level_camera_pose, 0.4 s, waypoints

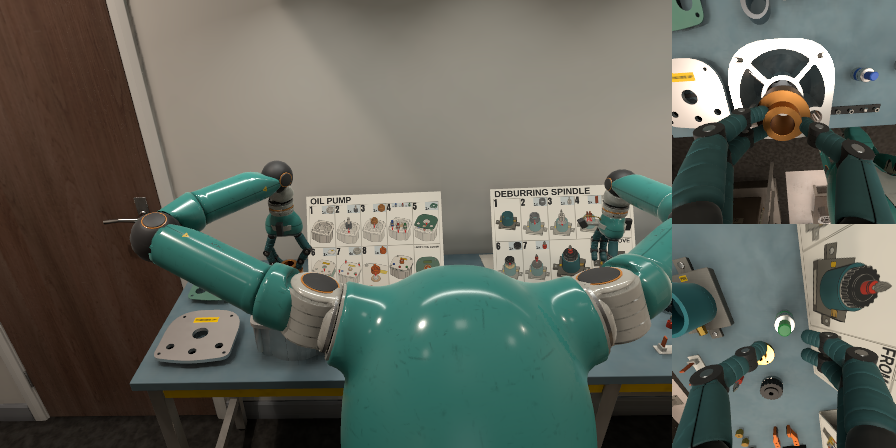R 706 708 1052, 1 100 0, 18 0 98, 37, tips 0 -28 145, 12 27 147, -12 27 147. L -153 593 938, 1 100 0, 99 -1 -15, 30, tips 0 24 145, 12 -24 147, -12 -23 147. Base. Camera 828, -3 46 89, 100 6 0
R676677513501600500518500598037t500500500i500500500m500500500 L462648485501600500599499485030t500500500i500500500m500500500 B500500500

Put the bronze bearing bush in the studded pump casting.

R677677513501600500518500598038t500500501i500501500m500501500 L462660484500600501599500485015t500470486i500526490m500523491
